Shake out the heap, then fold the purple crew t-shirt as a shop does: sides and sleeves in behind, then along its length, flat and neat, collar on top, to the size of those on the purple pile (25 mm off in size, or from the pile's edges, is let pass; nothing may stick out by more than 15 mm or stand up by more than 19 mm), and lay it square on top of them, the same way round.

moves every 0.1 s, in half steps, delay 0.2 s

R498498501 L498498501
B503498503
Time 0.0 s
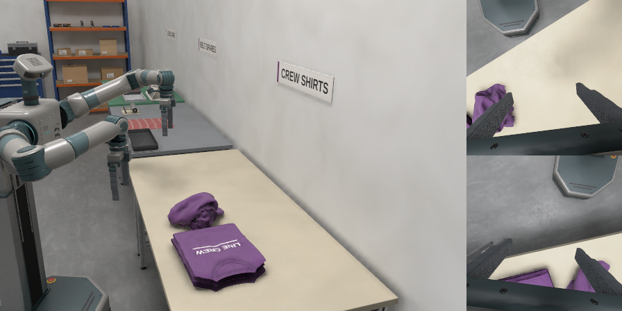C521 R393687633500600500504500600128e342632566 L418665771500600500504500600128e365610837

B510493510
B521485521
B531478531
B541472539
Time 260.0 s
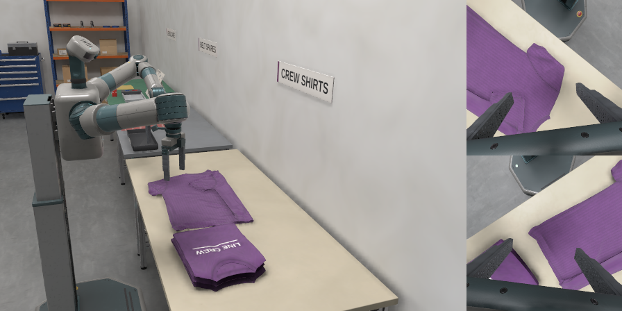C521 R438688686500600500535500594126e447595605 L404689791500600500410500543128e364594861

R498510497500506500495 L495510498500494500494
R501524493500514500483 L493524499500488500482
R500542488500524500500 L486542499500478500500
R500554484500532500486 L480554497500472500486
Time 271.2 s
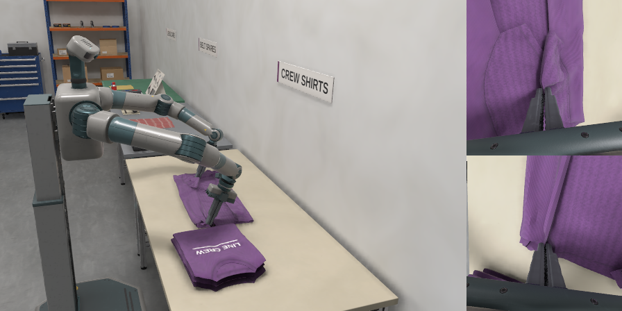C521 R474746684461591486586541530002e460639632 L450743807461591486414459470004e401644833

hold
hold
hold
hold
R498500501499500498505 L498500501500502500503
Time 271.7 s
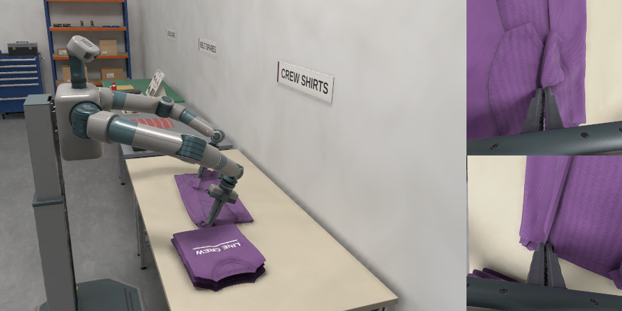C521 R475747684460591486586542530002e460640633 L452744808460591486415457470004e402646830

R498500501499500498512 L498502501502502499510
R501500502 L501504502
R503500501500500500509e503500514 L505502502502502499509
R508500502 L509500504499500498500
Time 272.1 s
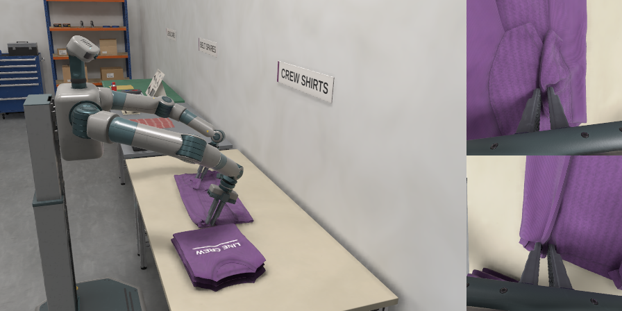C521 R475747684461591486586542530014e460640633 L452745808460591486414458470014e403646830

R511502503499500498500 L512500505501500497500
R514500504500500496500 L515498506
R513500507502500495500 L515498506502500495500
R515500506503500494500 L515496506503500494500
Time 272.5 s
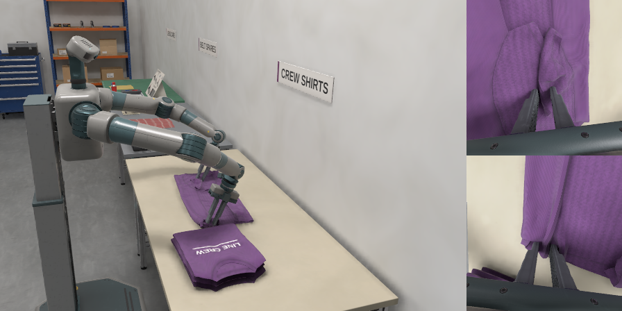C521 R476746685461591486586542530023e461640635 L454745809461591487414459470023e403647829

R515500506503500494503 L516496507502500492500
R515500506502500492500 L516496507502500492500
R515500506502500492500 L516498507502500492500
R515500506502500492500 L515496506502500492500
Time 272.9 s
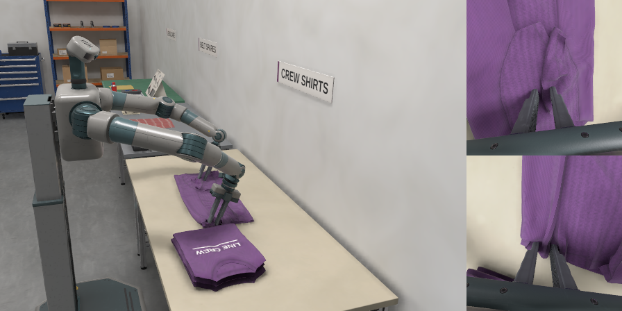C521 R479746686463592487587539530025e461639635 L456745809464592488413462470023e404646828

R512498505502500492500 L514496504503500494503
R509494504 L511492503503500494500
R506488503502500495500 L508488502502500495500
R506484503502500495500 L504484503502500495500
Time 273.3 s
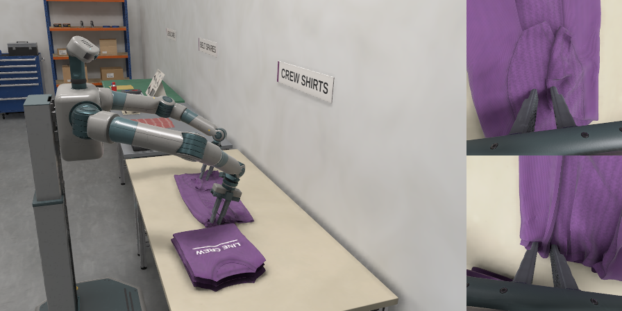C521 R481746686467594488589535531026e461639635 L459745810467594489411466469026e404645828

R504482503503500494500 L501482502502500495500
R504482503503500494500 L501482502502500495500
R503480501502500495500 L503482501502500495500
R504480503502500495500 L503482501502500495500
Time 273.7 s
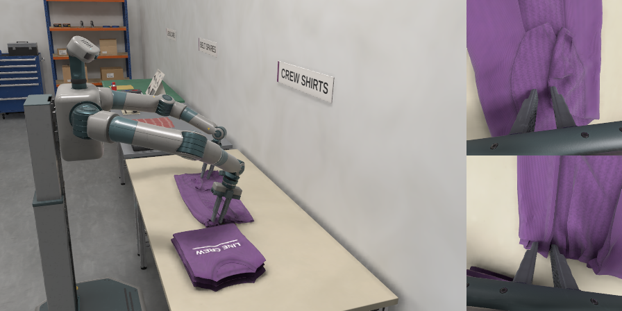C521 R483744687470595489590531531026e461637633 L460743811470595490410469469026e403643830

R504482503502500495503 L503484501502500495500
R502484503502500495500 L502484503502500495500
R502484503502500495500 L502484503502500495500
R501486502 L501486502502500495500
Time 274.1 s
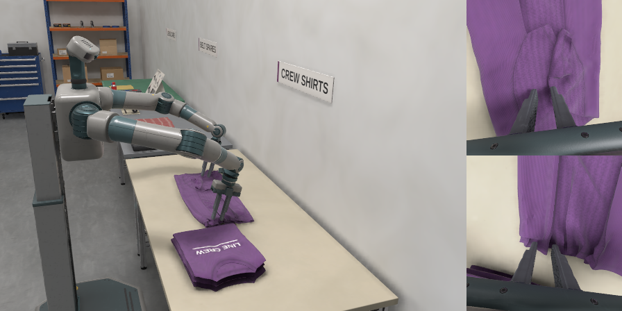C521 R484742687473596490591528531029e461635632 L461740811473596491409472469026e402641832

R500488500501500497500 L500488500
R500492500
L500496500
hold
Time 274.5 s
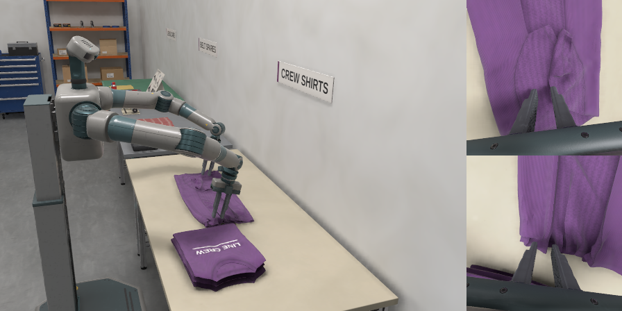C521 R484740688475596491591526531029e461633630 L462738811476597492409474468026e401639834

hold
hold
hold
R496492500502492499503 L492492498499506498505
R494486501503484498509 L488486495498514497511
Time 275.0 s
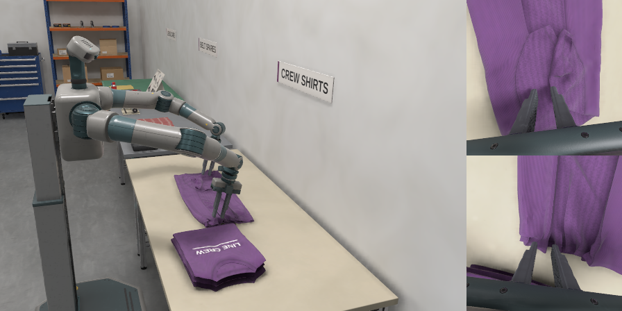C521 R484740688475597491591526532029e461633630 L462738811476597492409474468026e401639834

R490476503505474497500 L481476495497526495500
R489468504505468497508 L477470492497534495508e490470515
R485462506507460496500 L472464491499540494500e487464518
R486458508507456496507 L471460489498544492507
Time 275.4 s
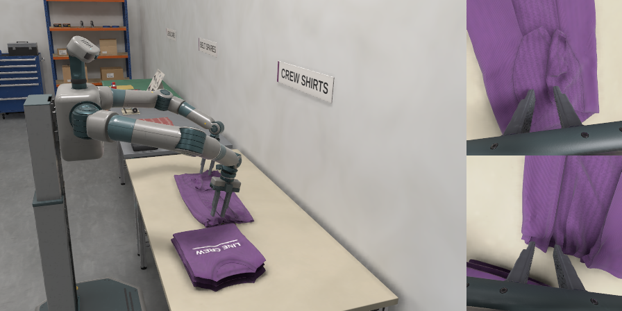C521 R484738688477597491588525540046e460632629 L461736811477597493406476477045e400637835

R486458508507454496500 L469460490496546493500
R486456508507452496508 L471458489496546493508
R486456508507452496500 L471458489496546493500
R486456508507452496507 L470458487496548493508
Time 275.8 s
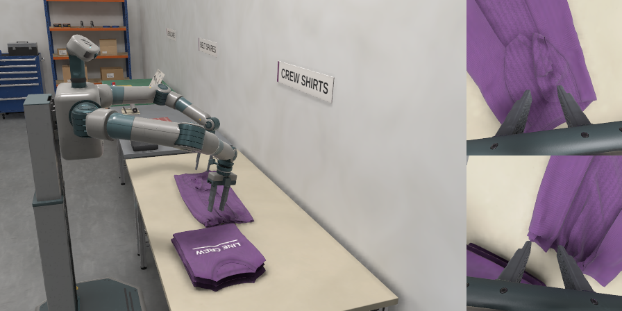C521 R482731689482598489576521561061e460627628 L456730809480598497402480501060e397631840

R485458506507452496500 L470458487496548493500
R485456506508454498508 L468458488496548493507
R485456506508454498500 L470458487496546493500
R486456508508454498507 L470458487496546493508
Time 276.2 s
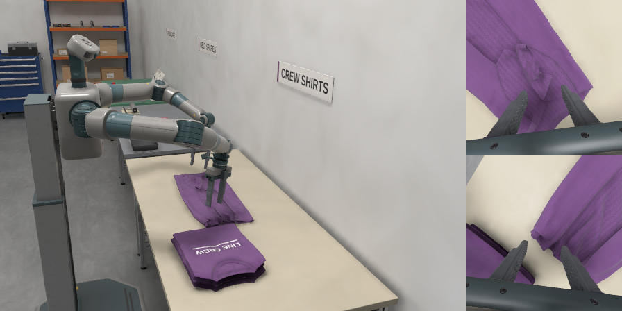C521 R480724690487599489557516581076e460623625 L452723807484599500405484528075e393626844

R484456509507452496500e497472495 L470460487496546493500
R485456511507452496508 L470458487496548493507e478476519
R484458509507452496500 L470460487496548493500e481472515
R486456508507452496507 L472456486496548493508e479472516
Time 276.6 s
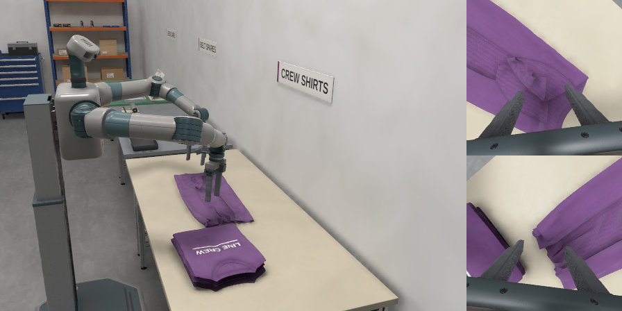C521 R478718691492599491534511593091e459619622 L447717805488599502415489552090e389621849

R486458508507452496500 L471460484496546493500e477478517
R486456508508454498508 L471458484496546493507e476480518
R484456509510454497500 L470458487496546493500
R484456509508454498506 L470458487496548493506
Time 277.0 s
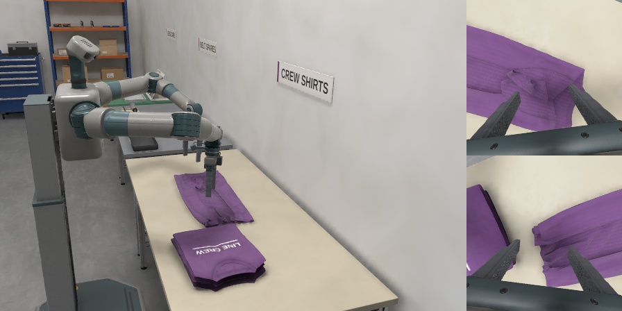C521 R476711693496600493508507599106e458615620 L443710803493600502432494573105e385617852

R484458509507454496500 L472460486496546493500
R486460508507458496503 L474464487497542495504
R488468507505464497500 L478470489497534495500
R490474506505472497500 L482476492498526497500
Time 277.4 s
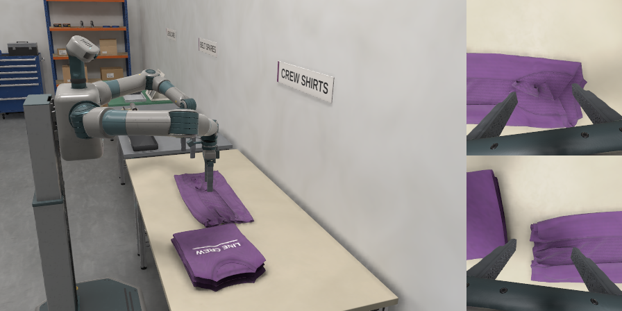C521 R474704694499600497482503598115e456612617 L439704801498600501453498588115e380613855

R493484504 L487484493499516498500
hold
hold
L497498499500502500500
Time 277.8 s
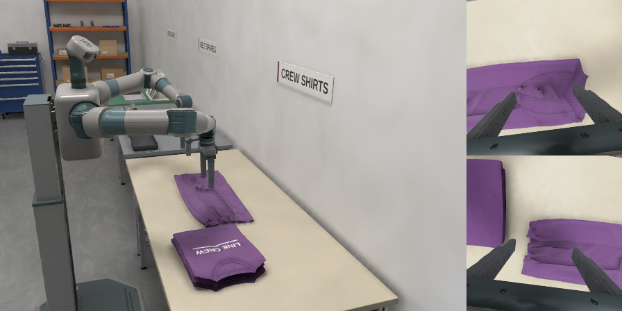C521 R472700695501600500467500594115e455610615 L436700799500600500466500594115e377612857

hold
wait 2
R499502498500500500496 L498506501500500500493
R498508497500500500486 L500516500500500500480
R499516494 L500530500
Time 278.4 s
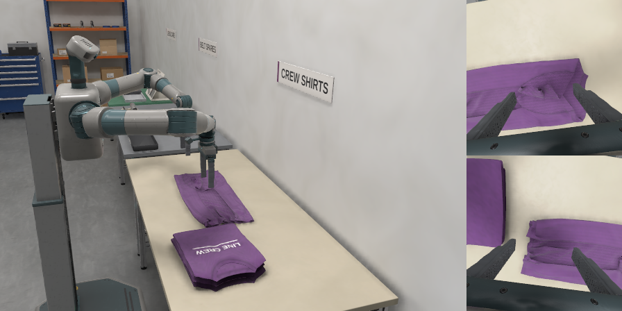C521 R472700695501600500467500594115e455610615 L436700799500600500467500595115e377611857

R501522493500500500489 L501540497500500500484
R501528490 L501548497
R503530489500500500489 L501554497499500498485e514528492
R503532489 L502558499
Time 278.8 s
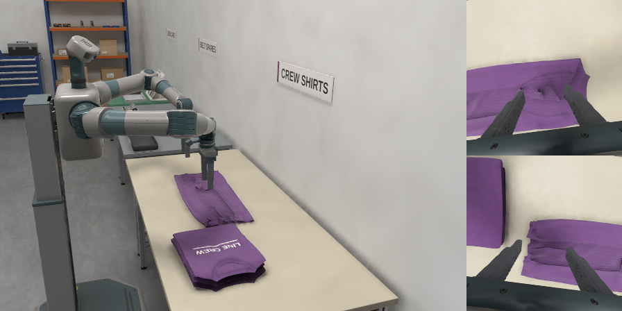C521 R473703695501600500467500594090e455611614 L436705799500600500467500594079e378614857

R501530490500500500489 L502558499500500500485
R501532490 L501558497
R501530490500500500489 L501556497500500500484
R501532490 L502558499
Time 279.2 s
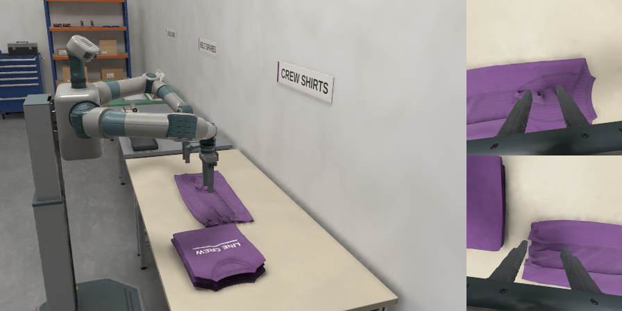C521 R473708693500600500467500594068e455614614 L437715799500600500467500595049e380618856

R501532490500500500489 L502558499499500498485
R501532490 L502558499
R503532489500500500488 L502558499499500498490
R503534489 L502558499
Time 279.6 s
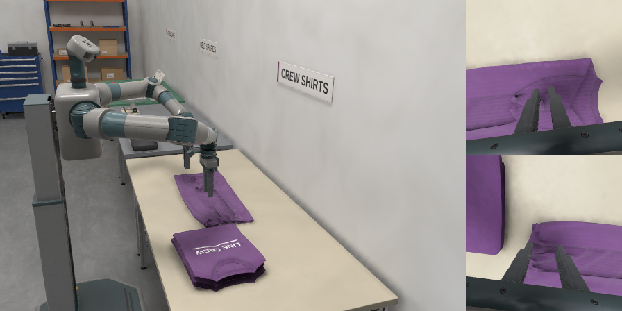C521 R474714691500600500467500594046e455617613 L437725799500600500467500595018e381624855

R502536487500500500485e502516503 L502558499
R503540489 L502558499
R505544488500500500488 L503556501e515532485
R505548488 L503556501
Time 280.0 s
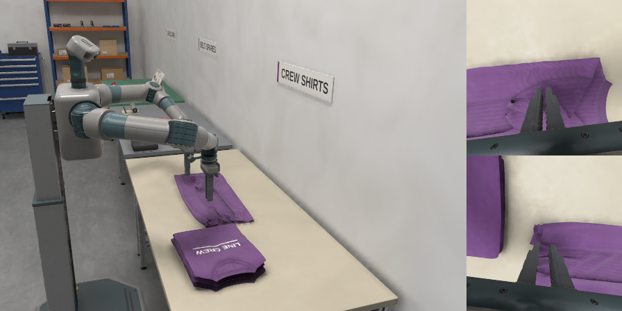C521 R475720689500600500467500594019e455620613 L438734799500600500467500594007e383631854

R504548486 L508550502
R504540491 L520536507
R502530495 L535518513
R501522497 L546506518
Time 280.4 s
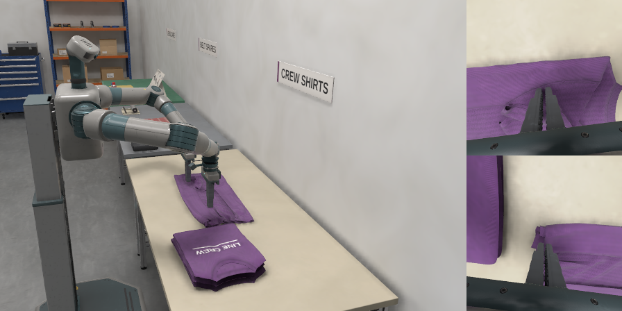C521 R476728688500600500467500594003e455624613 L439743799500600500467500595007e384636852

R499518498 L552500519
R499518498 L553498521
R499518498 L553498521
R500518500 L552498519
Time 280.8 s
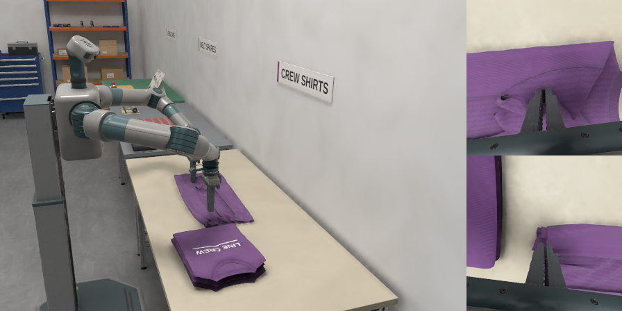C521 R476732687500600500467500594003e455627613 L447745801500600500467501595007e387638849

R500518500 L555498520
R500516500 L555496520
R497516499 L556498522
R497516499 L553498521
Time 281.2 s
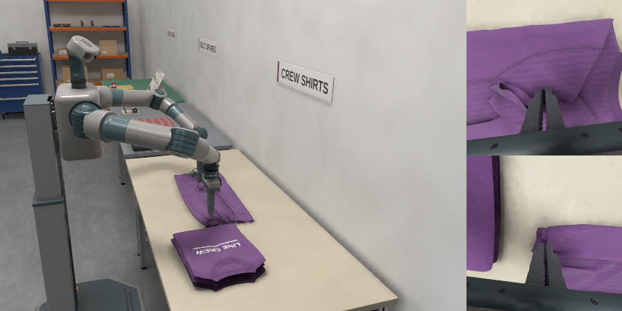C521 R477735687500600500467500594003e455628614 L456745805500600500467500594007e390639846

R497516499 L552500524
R498516501 L552498524
R498516501 L553500525
R498516501 L552500524
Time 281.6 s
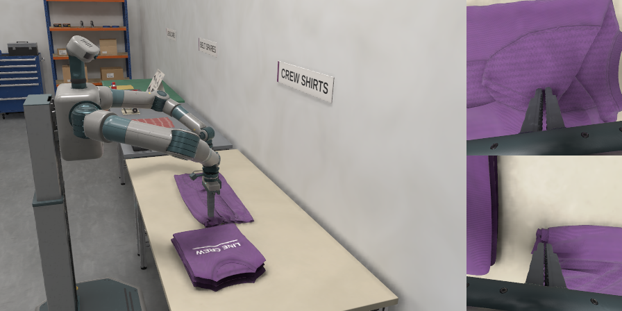C521 R477738687500600500467500594003e456630614 L465745808500600499467501594007e394640842

R497516499 L552500524
R497516499 L551496522
R497516499 L548490521
R498516501 L537476516
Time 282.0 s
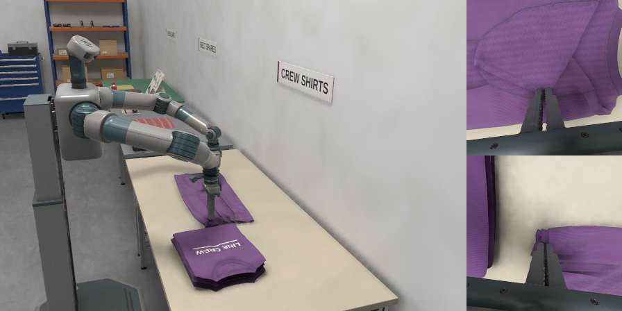C521 R477741687500600500467500594003e456632615 L474746812500600499467501595007e398643836

R498516501e504506511 L523462512
R498514501 L513450507
R497514499 L507448505
R497510499 L504454503
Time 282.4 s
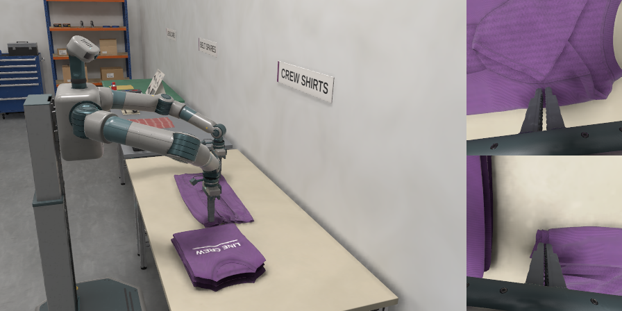C521 R477744687500600500467500594003e456634616 L480742815500600499467501595007e402643832

R497508499 L501464502
R498504501 L501476502
R498502501 L500486500
hold
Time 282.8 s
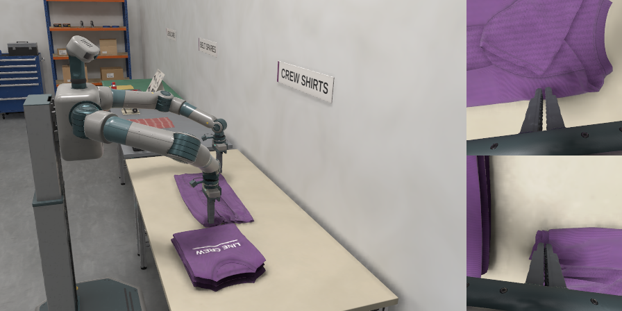C521 R477746687500600500467500594003e456634617 L481735815501600500467500594007e402639833

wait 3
R497500499
hold
hold
R498500501
R498500501
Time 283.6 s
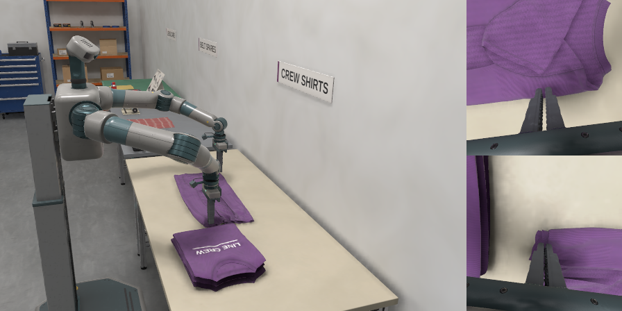C521 R477747687500600500467500594003e456635617 L481734815500600500467500594007e402638833

hold
R497500499
R497500499
hold
R496500500
R492500498
R486500496
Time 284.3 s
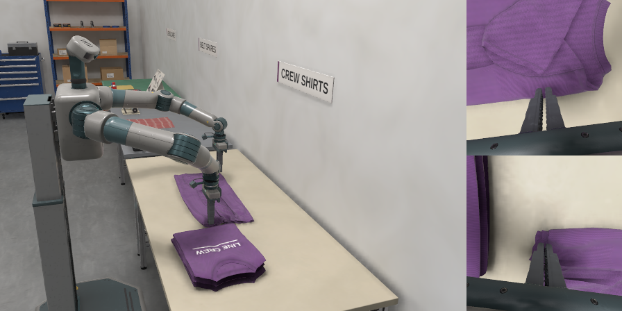C521 R477747687500600500467500594003e456635617 L481734815500600500467500594007e402638833

R483500494
R481500495
R481500495
R482500496
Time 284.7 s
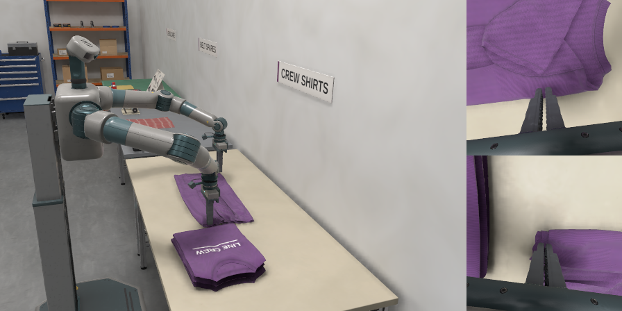C521 R475747686500600500467500594003e456635616 L481734815500600500467500594007e402638833

R484500495
R484500495
R483500494
R483500494
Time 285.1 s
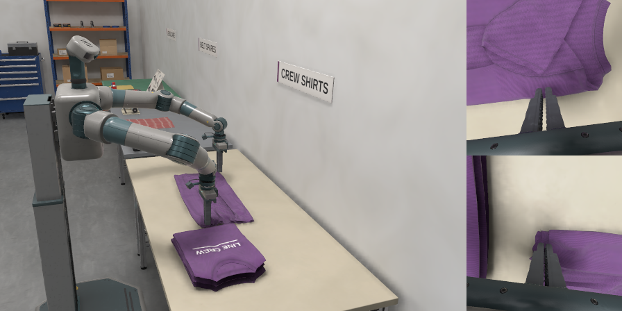C521 R473747685500600500467500594003e455635615 L481734815500600500467500594007e402638833

R483500494
R483500494
R481500495
R481502495
